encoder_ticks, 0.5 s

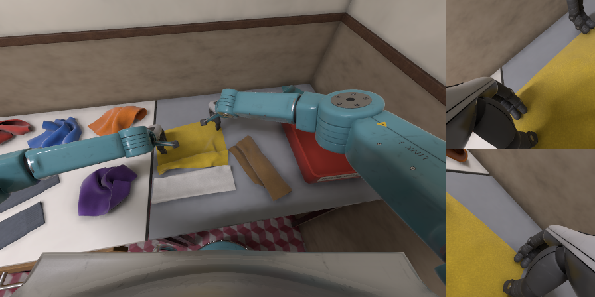R joints 81 2 -104 57 48 -43 61, 613 30 17, 1 2 -100, 95 31 2, 33, tips 15 23 125, 21 71 125, 4 71 125. L joints 59 48 -82 110 18 -73 90, 500 223 16, 5 -3 -100, -96 -28 -3, 33, tips 15 -23 124, 21 -71 126, 4 -71 125. Torso joints 292. Base. Head 0 57. Camera 143 0 554, 54 0 -84, 0 -100 0
2966,2075,863,2697,2594,1563,2745,33,15,23,125,21,71,125,4,71,125,2718,2595,1114,3303,2256,1218,3076,33,15,-23,124,21,-71,126,4,-71,125,292,0,0,2048,2048,2700

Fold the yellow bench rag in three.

3005,2143,857,2843,2557,1523,2825,32,15,23,124,21,71,125,4,70,125,2717,2596,1113,3302,2254,1218,3077,33,15,-23,124,21,-70,126,4,-71,125,291,0,0,2048,2048,2699
